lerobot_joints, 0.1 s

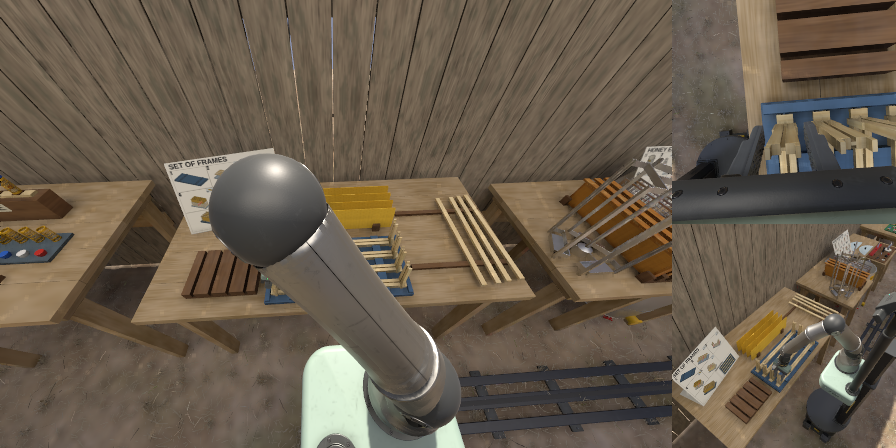R joints -64 31 -27 125 62 30 76, 350 336 105, 0 30 -96, 100 0 0, 41. Torso joints 572. Base. Camera 9 145 761, 64 -4 -77, -6 -100 0
{"j1.pos": -64.1, "j2.pos": 31.0, "j3.pos": -27.0, "j4.pos": 124.5, "j5.pos": 62.4, "j6.pos": 30.0, "j7.pos": 75.7, "grip.pos": 38, "t1.pos": 571.8, "forward.pos": 0.0, "left.pos": 0.0, "turn_left.pos": 0.0}

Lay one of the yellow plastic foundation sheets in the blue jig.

{"j1.pos": -65.2, "j2.pos": 29.8, "j3.pos": -28.2, "j4.pos": 124.5, "j5.pos": 60.3, "j6.pos": 30.8, "j7.pos": 77.8, "grip.pos": 38, "t1.pos": 571.8, "forward.pos": 0.0, "left.pos": -0.1, "turn_left.pos": 0.0}
